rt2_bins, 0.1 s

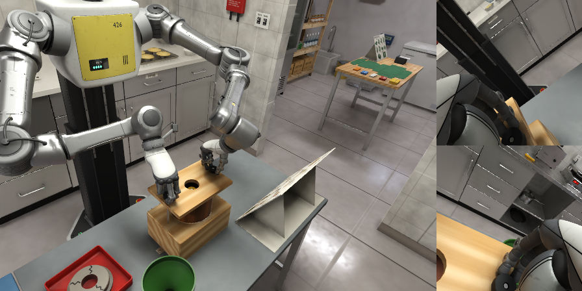R 599 -102 255, 0 0 -100, 97 -25 0, 26, tips 15 29 134, 27 71 136, 7 71 136, -11 46 60. L 601 98 254, 0 0 -100, 100 0 0, 26, tips 15 -30 134, 26 -73 135, 6 -72 136, -11 -47 60. Base. Camera 1096 -488 865, -53 64 -56, 72 68 10

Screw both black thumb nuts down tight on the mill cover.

0 128 128 128 127 128 143 191 128 128 128 128 129 128 128 129 128 128 128 128 128 128 128 128 128 143 189 128 128 128 128 127 128 128 127 128 128 128 128 128 128 128
